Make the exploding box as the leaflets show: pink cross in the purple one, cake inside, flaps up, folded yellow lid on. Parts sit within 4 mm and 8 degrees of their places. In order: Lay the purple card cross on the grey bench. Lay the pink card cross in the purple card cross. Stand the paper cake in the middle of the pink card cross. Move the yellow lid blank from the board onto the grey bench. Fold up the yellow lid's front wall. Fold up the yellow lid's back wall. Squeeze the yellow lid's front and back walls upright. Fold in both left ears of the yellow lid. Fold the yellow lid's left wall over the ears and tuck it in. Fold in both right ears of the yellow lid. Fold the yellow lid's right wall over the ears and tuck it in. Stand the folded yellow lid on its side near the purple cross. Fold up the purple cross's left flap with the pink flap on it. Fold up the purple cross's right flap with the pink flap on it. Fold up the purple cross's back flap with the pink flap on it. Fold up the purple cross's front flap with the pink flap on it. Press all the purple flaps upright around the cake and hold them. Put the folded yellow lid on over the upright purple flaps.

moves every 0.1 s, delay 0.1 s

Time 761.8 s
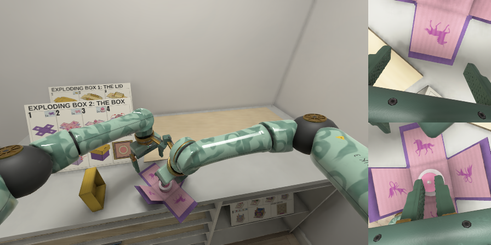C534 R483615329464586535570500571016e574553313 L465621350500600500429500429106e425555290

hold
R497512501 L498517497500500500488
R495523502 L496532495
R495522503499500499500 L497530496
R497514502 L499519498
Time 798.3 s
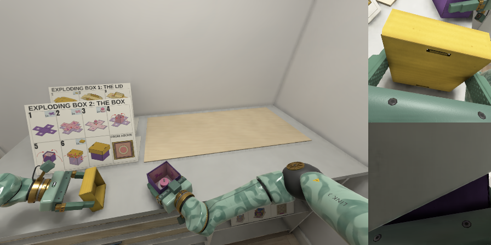C534 R476625335433517573426500432090e577583303 L423620321583547530534500406099e372575234

L501468500497499501500
L504464500484494502500
L509466502470489502500
L518470506462485503500
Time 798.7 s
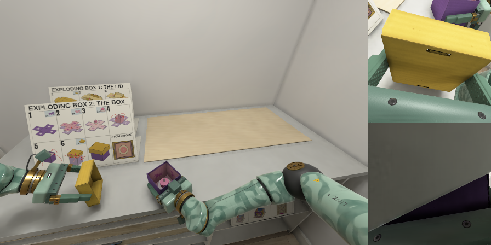C534 R476625335433517573426500432090e577583303 L425607321580554526540484410099e370567236

L527473509457481506500
L536478511454477508500e515472547
L541484512453473511500e523468553
L544490513455471514500
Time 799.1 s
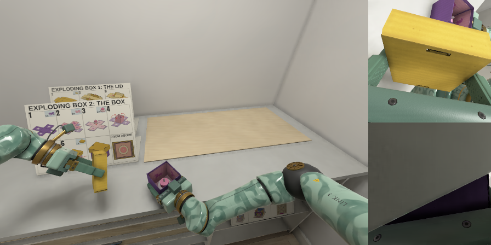C534 R476625335433517573426500432090e577583303 L435598324570570510563445445099e373558250

L545495512457469517500
L545499511460468519500
L545501511462467522500e560478548
L544505511465467524500e568494543
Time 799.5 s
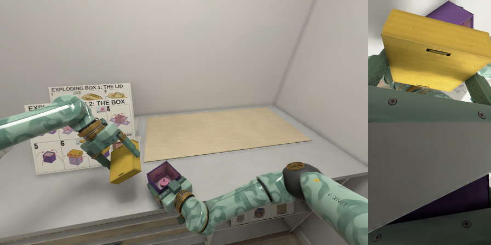C534 R476625335433517573426500432090e577583303 L457595330548586482586457528099e399543280

L544507511470469524500e573509536
L539509509481479517500e562517524
L531510507493492507500e541519511
L517513503e520519504
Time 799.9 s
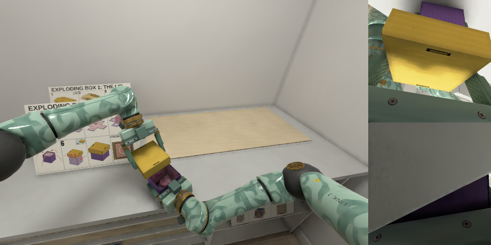C534 R475625335433517573426500432090e577583303 L475599335532588464574500567099e425548291

L506517501e507519500
L501512500e501513499
hold
hold
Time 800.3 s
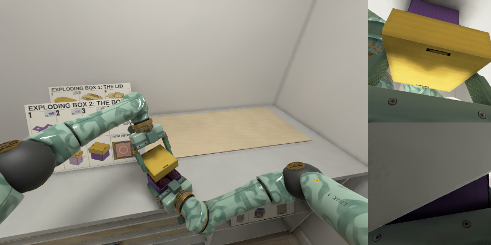C534 R476625335433517573426500432090e577583303 L478604336532588464574500567099e427553291

hold
hold
L506503489
L513505479499500501500
L512505481
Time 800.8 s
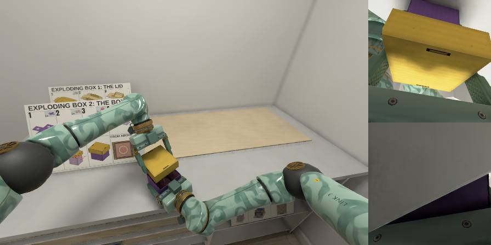C534 R476625335433517573426500432090e577583303 L480605333532588464574501567099e424554290

L510504488
L505502494
hold
L500503499
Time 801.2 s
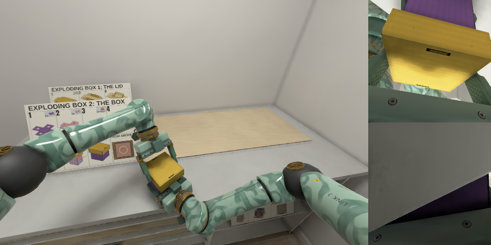C534 R476625335433517573426500432090e577583303 L483607328532588463574502567099e423555290

L500507499
L500509499
L500508500
L500504500
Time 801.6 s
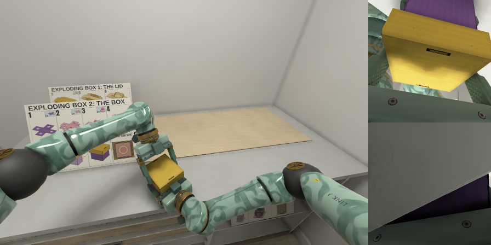C534 R476625335433517573426500432090e577583303 L483609328532587463574502567099e423557289

hold
L500500499
hold
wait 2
R500499500500500500520
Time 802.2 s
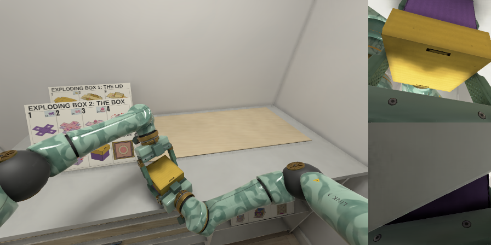C534 R476625335433517573426500432090e577583303 L483611328532587463574501567099e424558289

hold
hold
hold
R506499493
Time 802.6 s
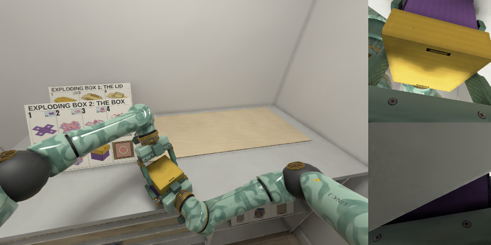C534 R476625335433517573426500432110e577583303 L483611328532587463574501567099e424558289

R516499482499500499500
R522499474498500498500 L501501499
R524498473498500498500e522499492 L501505499
R524497473498500498500e522498492 L500508500
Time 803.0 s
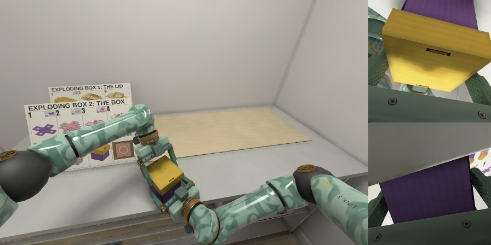C534 R483625327434520572426501432110e583583301 L483611328532587463574501567099e424558289

R524494473497500498500e522497492 L499508500
R525492473497500498500e523496492 L500508500
R524491473497500497500e522496490 L500508500
R518493478e517497492 L500507499
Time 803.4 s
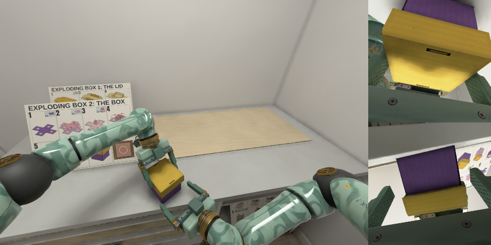C534 R495621314435527571426501432110e596581296 L483616328532587463574501567099e425561289

R508496490499500499500 L500503499
R501499498 L500502499499500500500
hold
hold
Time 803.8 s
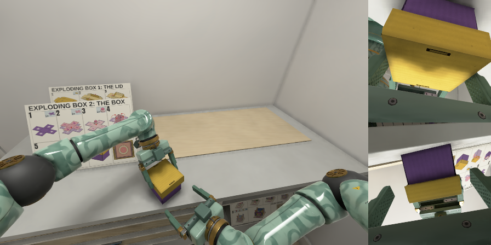C534 R497621311435528571426501432110e597581295 L483616328532587463574501567099e425561289

L500502499500500500511
hold
hold
hold
R508496502499500500500 L495486505
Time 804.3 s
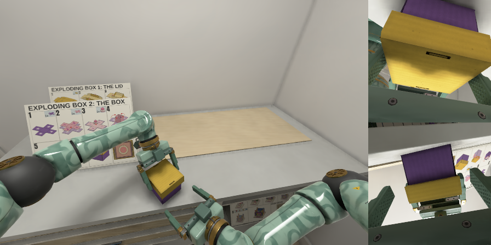C534 R497621311435528571426501432110e598581295 L483617328532587463574501567110e425561289

R523491507498500498500 L487464515
R532487511497500497500 L480460512
R534485512497500497500 L474476497
R526488509497500498500 L466490486
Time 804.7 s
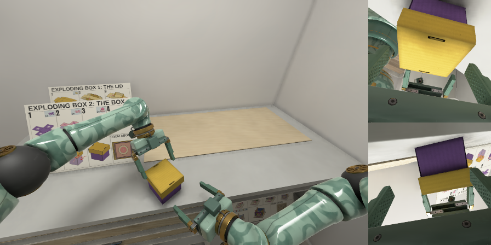C534 R506617314436531570426500432110e606573293 L478605332532587463574501568110e423554290

L460492481
R502499501 L457491478
L456490478
L460491480
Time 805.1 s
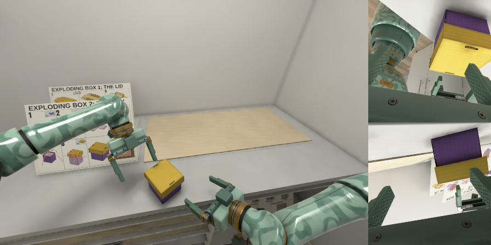C534 R513614317436535569427500432110e614566290 L459600324532587464574501568110e401551281

L469493484
L480496489
L491499495
hold
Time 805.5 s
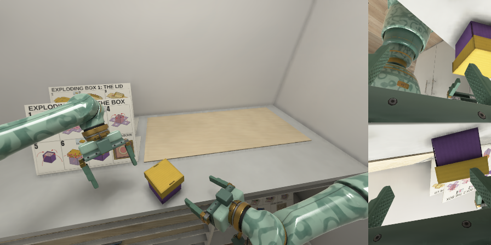C534 R513614317436534569426500432110e614566290 L448598318532587464574501568110e393550276

hold
hold
L500499499
hold
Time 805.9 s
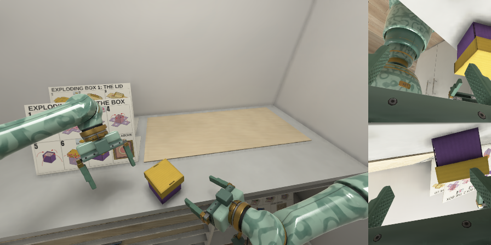C534 R513614317436534569426500432110e613566290 L447598318532587463574501567110e393550275

hold
hold
hold
hold
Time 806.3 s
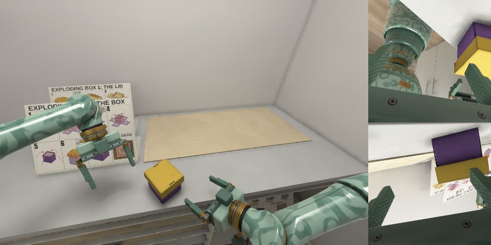C534 R513614317436534569426500432110e613566290 L447598318532587463574501567110e393550275

hold
hold
hold
hold
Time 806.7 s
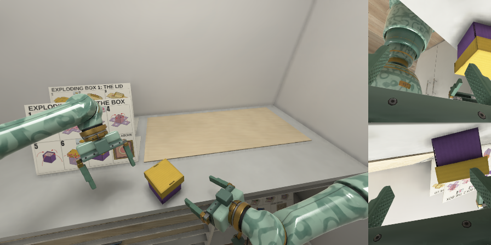C534 R513614317436534569426500432110e613566290 L447598318532587463574501567110e393550275

done
